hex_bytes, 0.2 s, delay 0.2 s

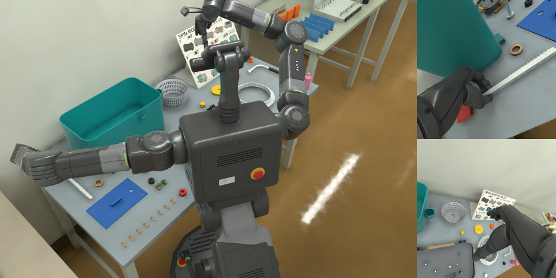R -26 721 1287, 0 100 0, -29 0 96, 96, tips 15 -12 123, 21 106 124, 4 106 125, -13 107 122, -28 104 102. L -587 1133 921, 0 100 0, -68 0 -73, 7, tips 15 -34 124, 23 -56 125, 7 -56 125, -10 -40 60, -21 -40 54. Base. Camera 1848, 0 71 71, 100 0 0

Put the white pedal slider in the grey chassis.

7FB7F77FC80080080000080080080080080080080080080080080080080080080080C7F9757800800800FFF8008008008058097F28008008008008008007FC7F67F3800800800
